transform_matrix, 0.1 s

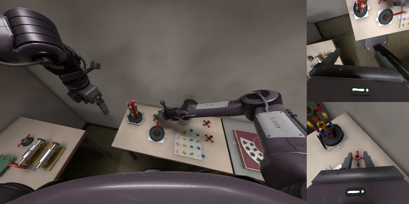R 555 -39 76, 48 46 -74, 69 -72 0, 34. L 394 241 405, 0 0 -100, -50 -87 0, 110. Base. Camera 132 -1 757, 62 -1 -78, -2 -100 0
right matrix: 0.535 0.694 0.481 0.555 0.516 -0.720 0.464 -0.039 0.669 0.000 -0.743 0.076; gripper: 0.034
left matrix: 0.866 -0.500 -0.002 0.394 -0.500 -0.866 0.003 0.241 -0.003 -0.002 -1.000 0.405; gripper: 0.110
base: 0.000 0.000 0.000

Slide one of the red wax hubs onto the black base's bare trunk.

right matrix: 0.535 0.694 0.481 0.555 0.516 -0.720 0.465 -0.038 0.669 0.000 -0.743 0.072
